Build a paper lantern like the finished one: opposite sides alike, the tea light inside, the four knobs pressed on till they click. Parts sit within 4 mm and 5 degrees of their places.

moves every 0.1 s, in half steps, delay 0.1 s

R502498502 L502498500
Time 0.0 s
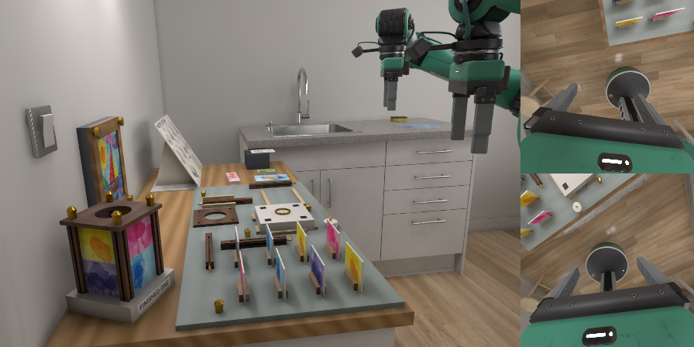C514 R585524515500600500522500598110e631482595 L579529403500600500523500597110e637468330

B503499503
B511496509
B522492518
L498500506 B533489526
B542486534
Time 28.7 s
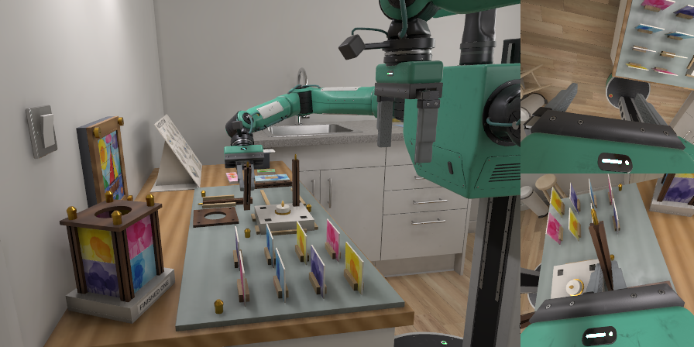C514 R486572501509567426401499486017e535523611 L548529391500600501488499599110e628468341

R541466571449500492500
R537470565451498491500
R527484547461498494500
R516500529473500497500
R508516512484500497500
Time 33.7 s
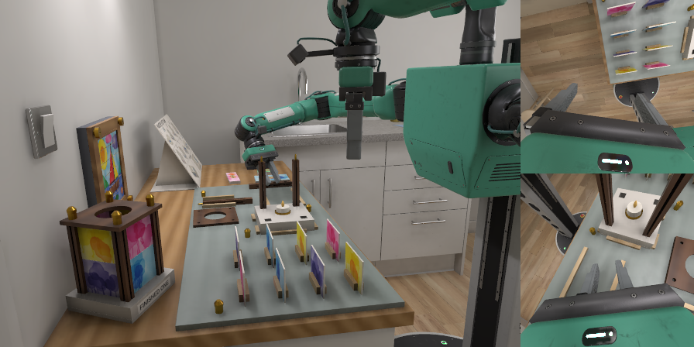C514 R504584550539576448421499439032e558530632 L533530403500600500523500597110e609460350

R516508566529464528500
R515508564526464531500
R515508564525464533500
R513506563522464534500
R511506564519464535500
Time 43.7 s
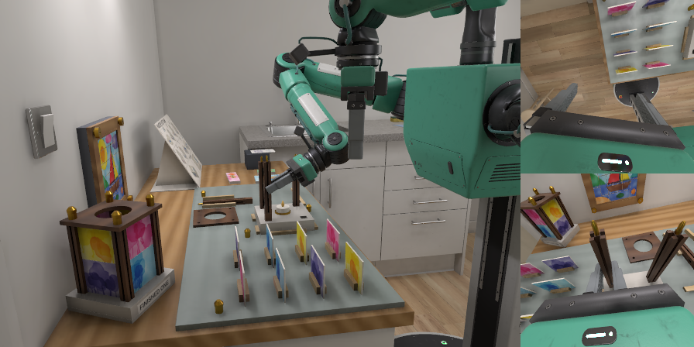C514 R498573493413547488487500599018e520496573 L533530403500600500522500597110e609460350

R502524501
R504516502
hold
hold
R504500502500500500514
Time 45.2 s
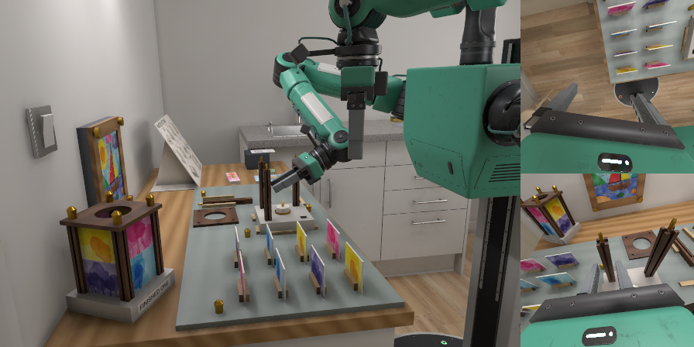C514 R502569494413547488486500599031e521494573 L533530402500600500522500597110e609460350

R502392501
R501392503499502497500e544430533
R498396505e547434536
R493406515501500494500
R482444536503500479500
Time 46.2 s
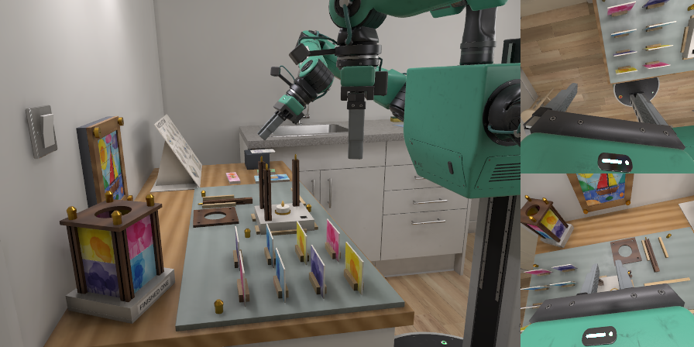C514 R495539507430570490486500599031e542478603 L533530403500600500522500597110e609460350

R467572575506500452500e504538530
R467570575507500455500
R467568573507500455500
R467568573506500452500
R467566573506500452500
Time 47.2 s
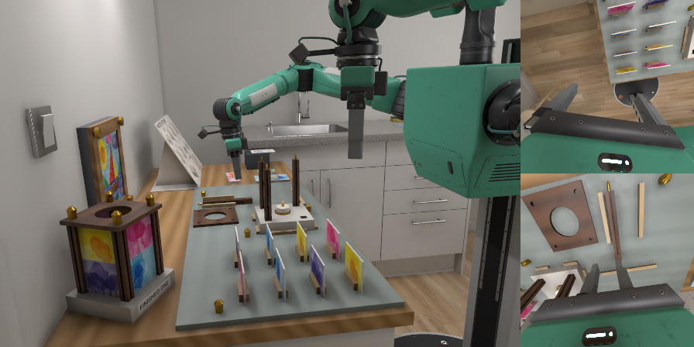C514 R475579547514599501487501599031e535501607 L533530403500600500522500597110e609460350

R492538518502498490500e479524478
R499532506
R504518502
hold
hold
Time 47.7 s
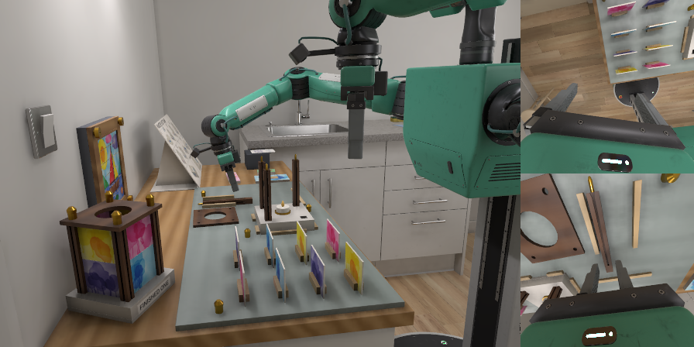C514 R473590553524597502486501599031e531506603 L533530403500600500522500597110e609460350

hold
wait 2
R501498498
hold
R503498499
hold
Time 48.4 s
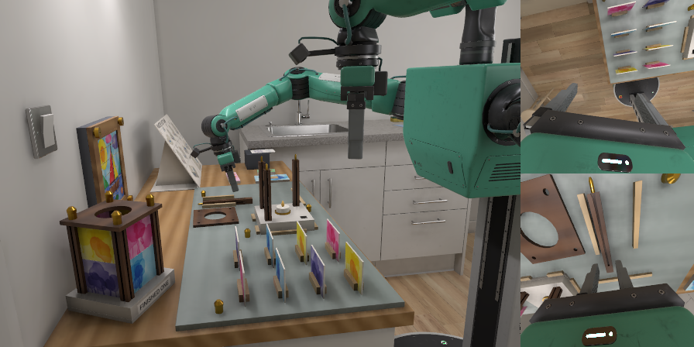C514 R473590552524597503486501599031e531506603 L533530403500600500522500597110e609460350

hold
R508512501500502500500
R514528502
R517542501
R517548501
R512540503
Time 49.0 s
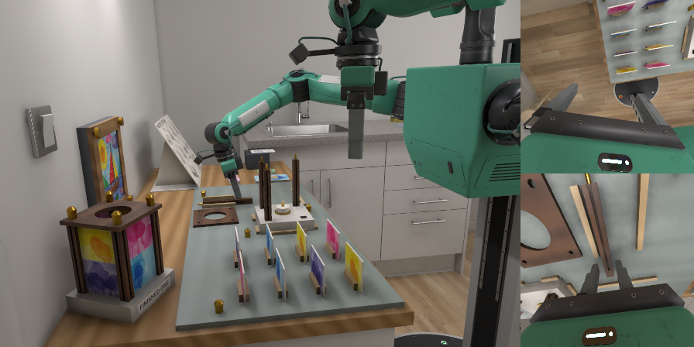C514 R475597552524597503487501599031e531509604 L533530403500600500522500597110e609460350

R505526502
R502510501
hold
hold
R503498499500500500469
hold
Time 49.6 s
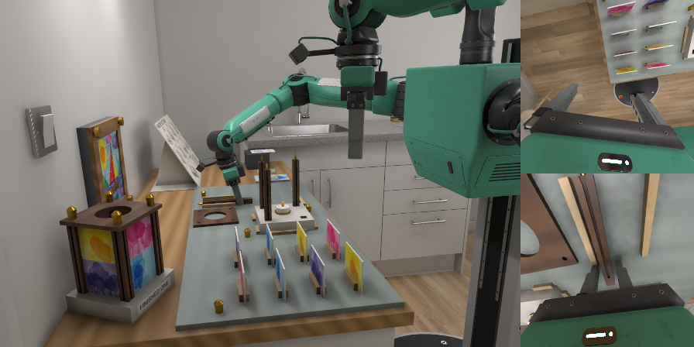C514 R476602553524597502487501599031e531512604 L533530403500600500522500597110e609460350

hold
hold
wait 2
R502484501
R505472504
R514466517e511482514
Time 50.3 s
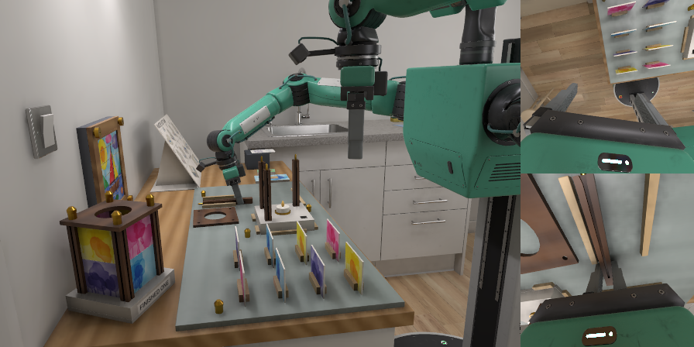C514 R476602553524597503487501599017e531512604 L533530403500600500522500597110e609460350

R523472532e520480524
R522486529
R517498521
R509502510
hold
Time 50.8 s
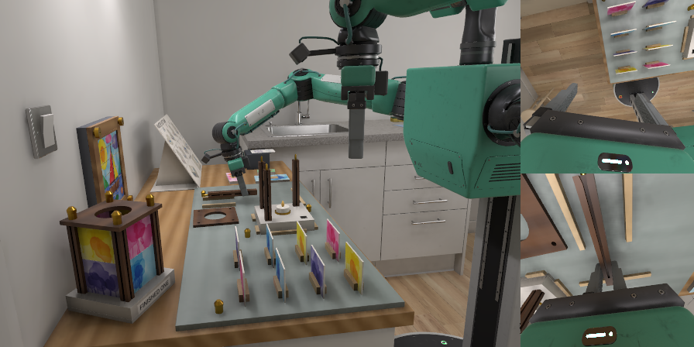C514 R480596558524597502487501599017e536508610 L534530403500600500522500597110e609460350

hold
hold
R502506501
R502516501
R500520500
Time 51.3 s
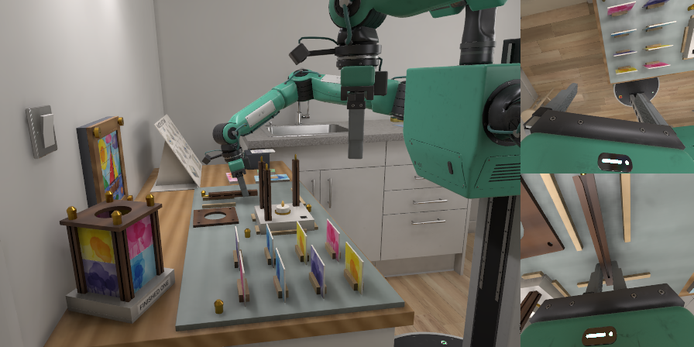C514 R480597559524597502487501599017e536508610 L533530403500600500522500597110e609460350

R501518498
R503514499
R502510501
hold
hold
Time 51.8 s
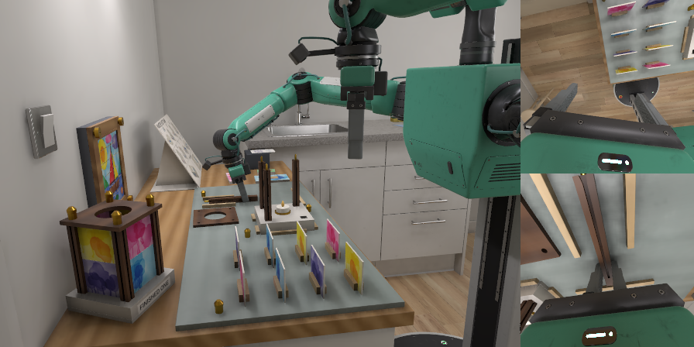C514 R480602559524597502487501599017e535511609 L533530403500600500522500597110e609460350

hold
R502498501500500500514
hold
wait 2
R503490499
R502474501
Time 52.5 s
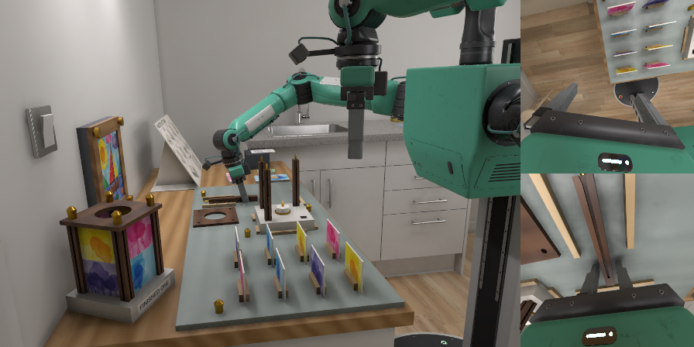C514 R480602559524597502487501599031e535511609 L533530403500600500522500597110e609460350

R484464497502500495500
R457462494502500486500
R432466490503500477500
R419470490503500473500
R426476489504500476500
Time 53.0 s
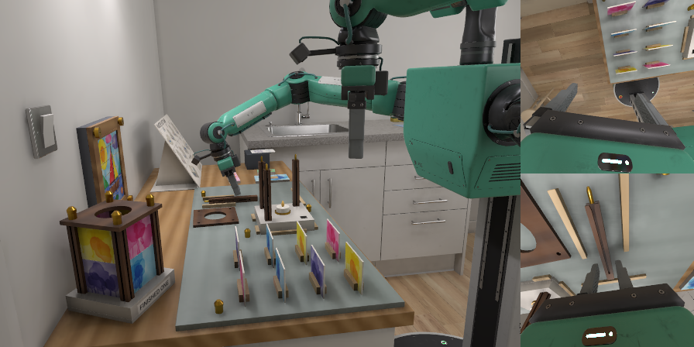C514 R472594558534594504487500599031e529511600 L534530403500600500522500597110e609460350

R449486491503500484500
R472494494501500492500
hold
R499498502
R501498503500500500500
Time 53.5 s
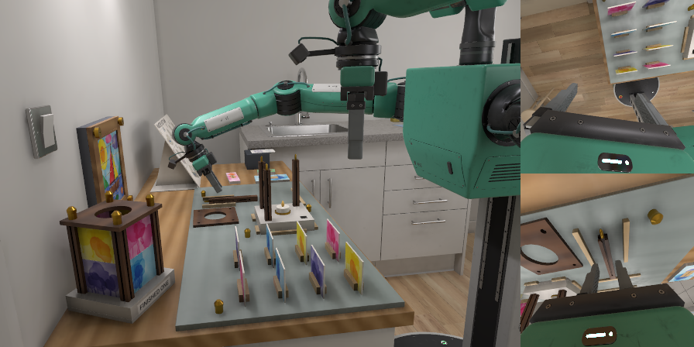C514 R459591556547588505487501599031e519518581 L533530403500600500523500597110e610460350

hold
hold
R519508502
R533520504e507494523
R542532508500498500500
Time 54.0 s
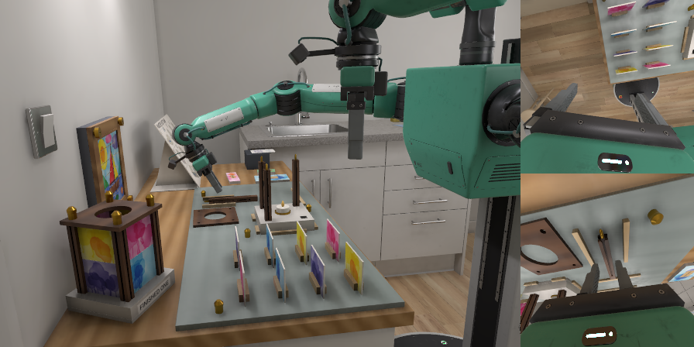C514 R460592556547588505487501599031e520518582 L533530403500600500522500597110e610460350

R543540506
R531538505
R514526502
R506512501
hold
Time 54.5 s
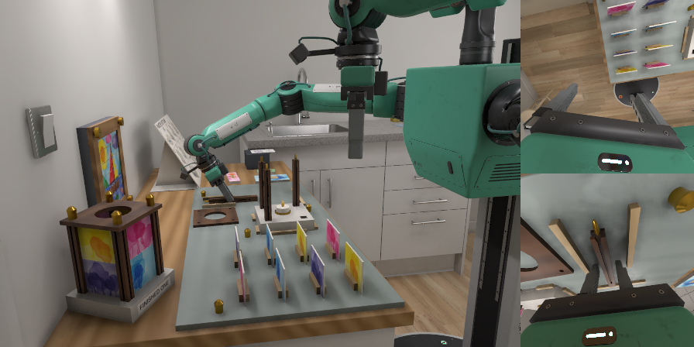C514 R468601557547588506486501599031e522518589 L533530403500600500522500597110e609460350

hold
R502500501500500500469
hold
hold
hold
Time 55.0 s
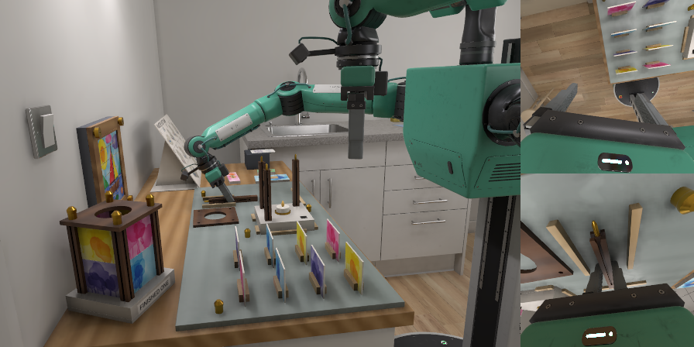C514 R468601557547588506486501599018e522519589 L533530403500600500522500597110e609460350

hold
hold
R503478499499502502500
R502454501498504504500
R500422500500510511500
R498402499500516515500
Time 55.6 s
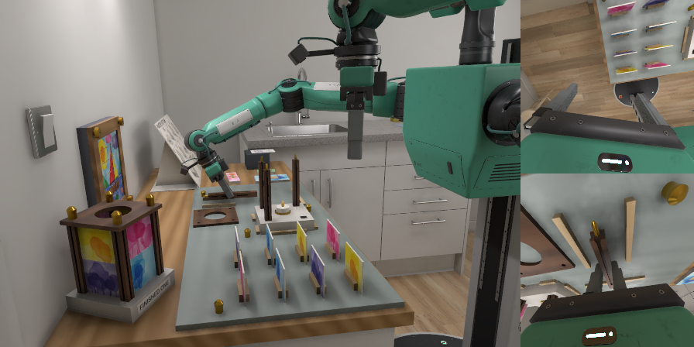C514 R468595557545589504489501599017e523516591 L533530403500600500522500597110e609460350

R496388498498520519500e528432535
R497388497499522522500
R501386494501524522500
R504388491502526525500
R511390481503528528500
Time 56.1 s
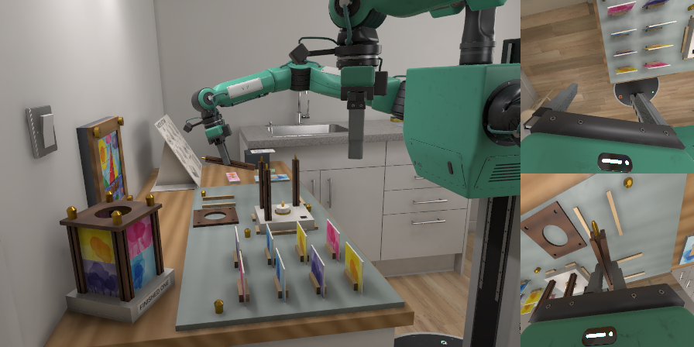C514 R467566556527596497509500600017e532499602 L533530403500600500522500597110e609460350

R520394470507530529500e540438522
R530404458509534533500e538434513
R541414448510536535500
R552430438513538534500
R559446432518538534500
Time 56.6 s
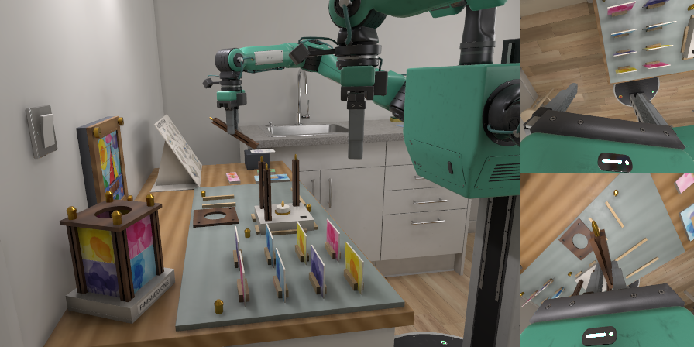C514 R475540546495600502539500592017e544482609 L533530403500600500522500597110e609460350

R564462426518538532500e511432457
R569474424520536529500e504428438
R572484423521534527500e496432417
R574492423522534525500e492434400
R575498426524536524500
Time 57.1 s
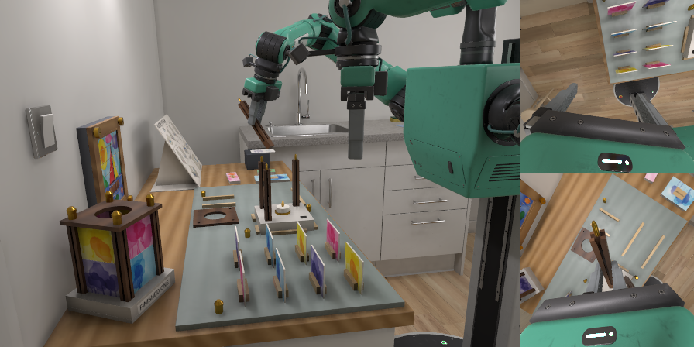C514 R493533525472592526567500574017e547464596 L533530403500600500522500597110e609460350

R575504426527536523500
R576516427528536521500
R575526430530538520500e490474331
R569542439533538519500e490496322
R564560445534538517500e485522327
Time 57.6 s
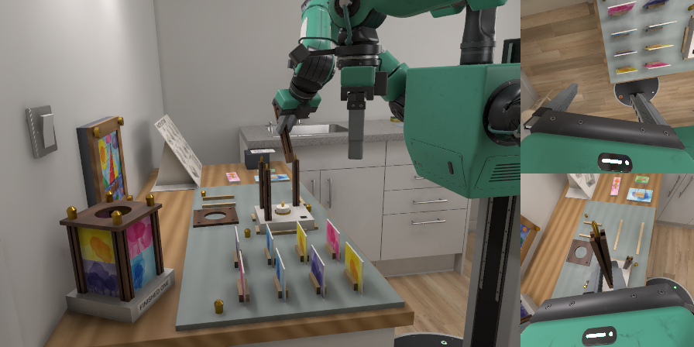C514 R512537506469574560588499547017e545451558 L533530402500600500522500597110e609460350

R553578460534536513500e478550343
R540590474531532509500e475570364
R525594489525526507500e471580393
R514590498519520506500e469582423
R508570501512514503500e465574465
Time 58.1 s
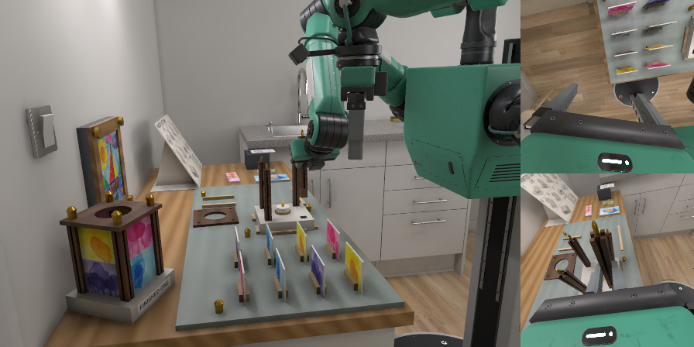C514 R523560497485550585598499518017e539464518 L533530402500600500522500597110e609460350

R505544502e465560495
R503520503500502500500e477534507
hold
hold
hold
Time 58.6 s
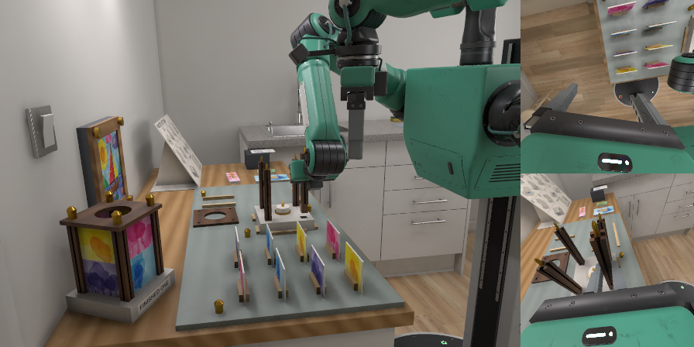C514 R524569497488547587599499514017e533476514 L533530403500600500522500597110e609460350

R500502504500500500506
R499508508
R499512506498502499500
R500512504
R501512503
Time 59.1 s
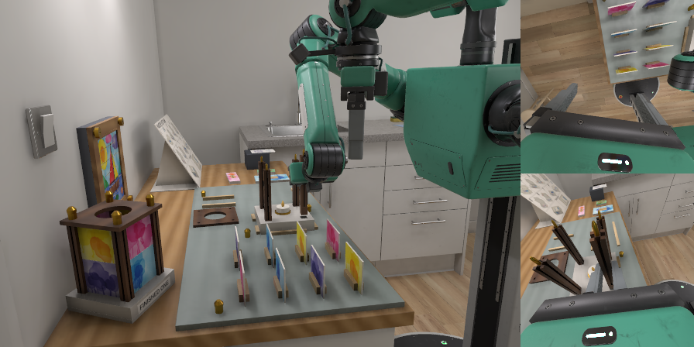C514 R523571498489548587599499513017e532477514 L533530402500600500522500597110e609460350

R502514501
R502518501
R501522503
R501526503
R502526501
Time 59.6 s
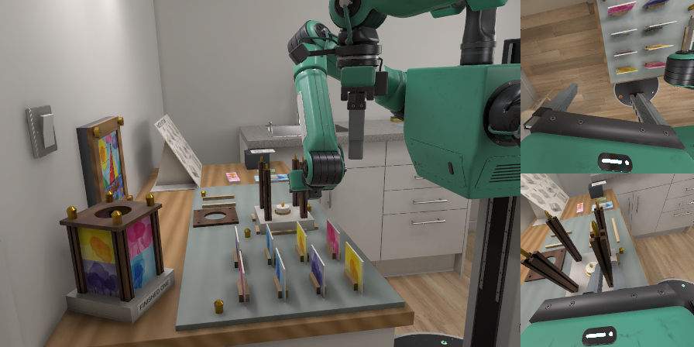C514 R523576498489548587599499513018e531481513 L533530402500600500522500597110e609460350

R504516502
hold
hold
R501500503500500500514
hold
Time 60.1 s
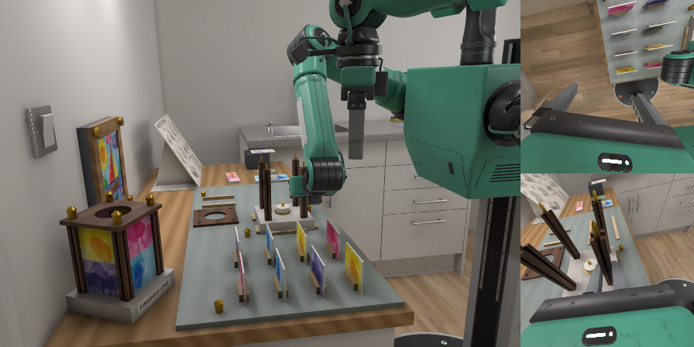C514 R523579498489547587599499513018e530483512 L533530402500600500522500597110e609460350

hold
hold
hold
hold
hold
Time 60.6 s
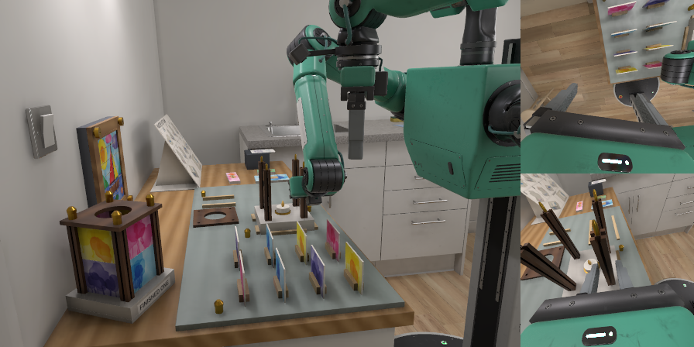C514 R523579498489547587599499513032e530484512 L533530402500600500522500597110e609460350

hold
R502498505
hold
hold
hold
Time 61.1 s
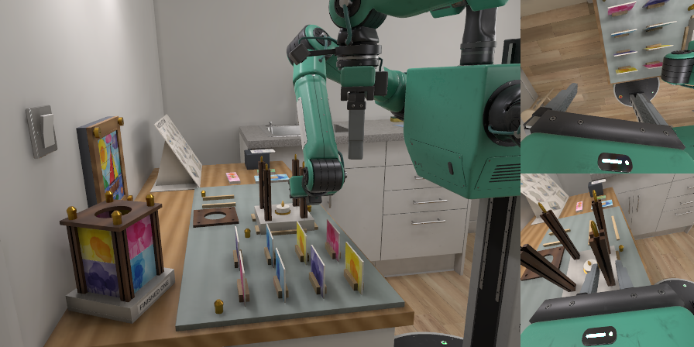C514 R523579498489547587599499513032e530483512 L533530402500600500522500597110e609460350

hold
L503496499
L504496495
L505494489
L506492483501498503500e514502493
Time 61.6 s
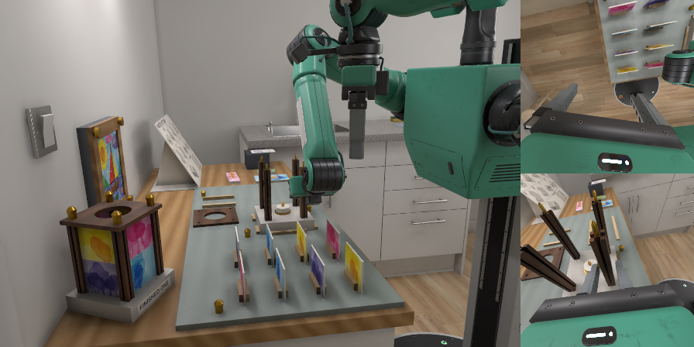C514 R523579498489547587599499513032e530483512 L534530401500600500523500597110e610460350

L507490479e521502492
L509488475503500503500e525506489
L511486470502500505500e530510487
L514486464502498505500e535512485
L515488461503498503500e535516485
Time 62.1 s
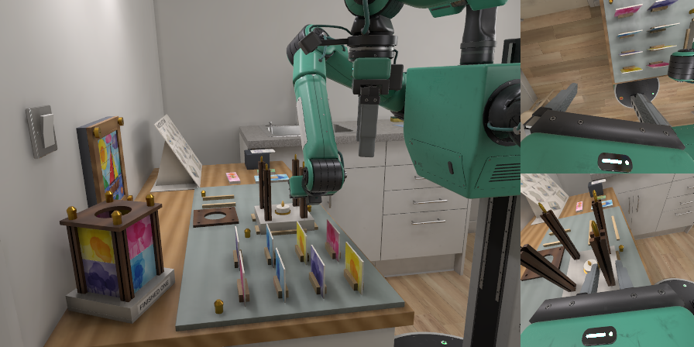C514 R523579498489547587599499513032e530483512 L536527394496600502522499598110e617462347

L516488459505498504500e539518482
L519490458504500506500e543522482
L521490457504502506500e544526480
L521494457506502505500e544532480
L521496457508502506500e544536480
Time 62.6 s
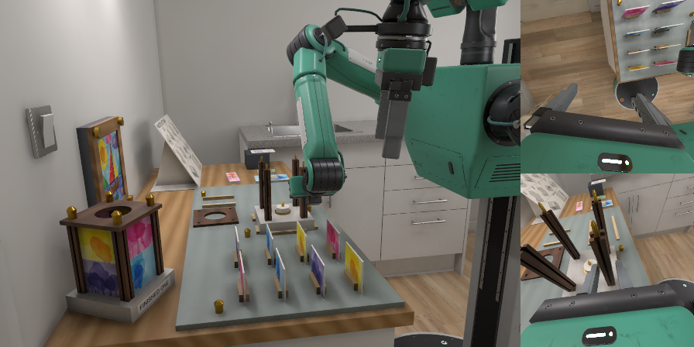C514 R523579498489547587599499513032e530483512 L540525382491599507522495597110e629468342

L523500458508504506500e545542478
L523502462510506507500e541546477
L524506467510506507500e538552478
L522512470510508507500e534556478
L518516475512512508500e527562479
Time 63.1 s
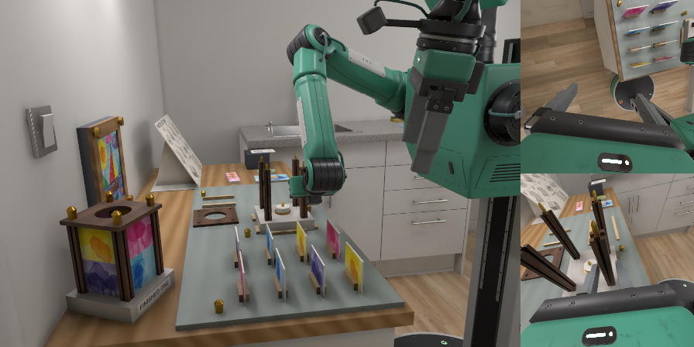C514 R523579498489547587599499513032e530483512 L546526371485597518527487595110e642481335

L514518482512514508500e520564480
L511520490511516509500e515568481
L505522498513520510500e506570481
L500524504513522510500e495572482
L495526511511524509500e486576483
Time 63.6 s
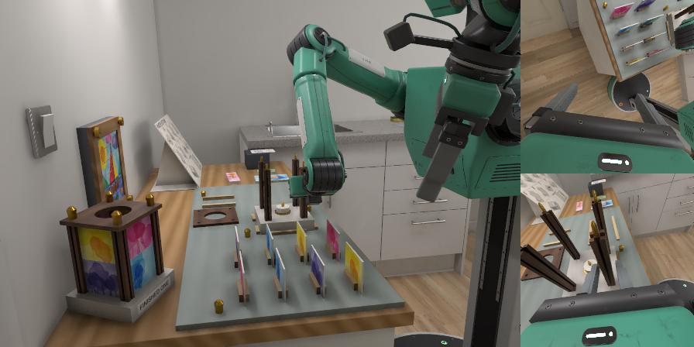C514 R523579498489547587599499513032e530483512 L548532367481593532543478588110e647499330

L491524520511528509500e474576484
L487522529510530511500e464570486
L482520536508532512500e457566489
L477516542508534512500e447562492
Re499504497 L474512548505536513500e439554495
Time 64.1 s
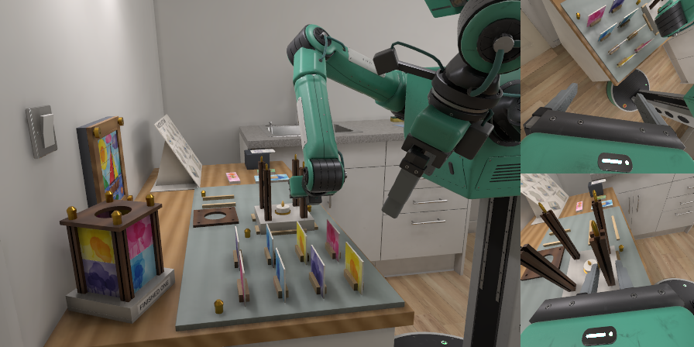C514 R523579498489547587599499513032e530483512 L544539373483587546568477570110e641517326

L472506553503538512500e434544497
L471500559502540514500e430534499
L472500562501540513500e429526503
L474496563496540514500e422516507
L476490564493540515500e421506511
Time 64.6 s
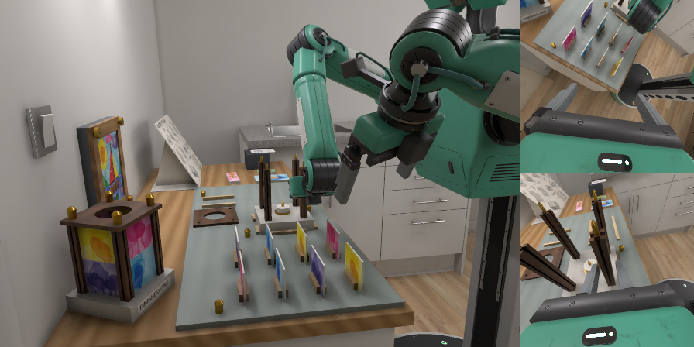C514 R523579498489547587599499513032e530483512 L536541388491584553590485540110e623528326

L478488565493540515500e422496513
L480486564492540512500e426486513
L481484562490540513500e427480516
L483480558488538512500e427470520
Re499500497 L486480555486536511500e434464521
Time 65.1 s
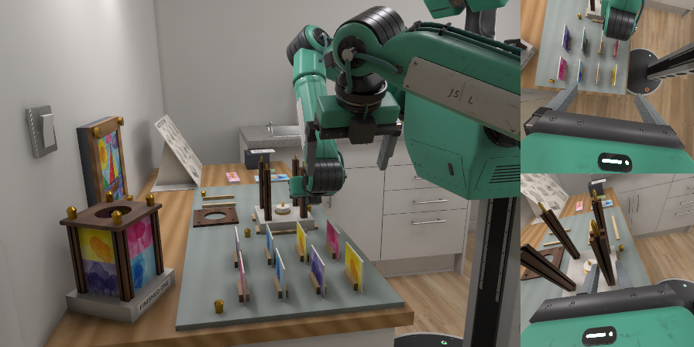C514 R523579498489547587599499513032e530484513 L529538405500588547600499503110e602526330

L491482551484534512500e442460522
L492482547484532512500e445456526
L492480542483532510500e452448524
L494480537483530508500e455452526
L496480533483526508500e462450527
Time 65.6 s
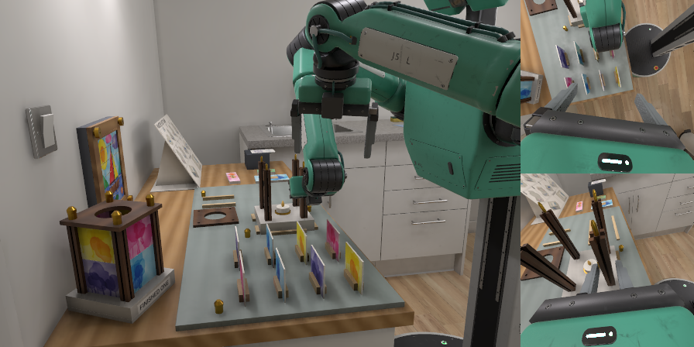C514 R523579498489547587599499513032e530483512 L526533417504595532596506472110e587514336

L498484530482524507500e466450527
L498482525482522507500e471450526
L499482522483520508500e479454523
L499484517484518506500e483454523
L500486515485516504500e483460523
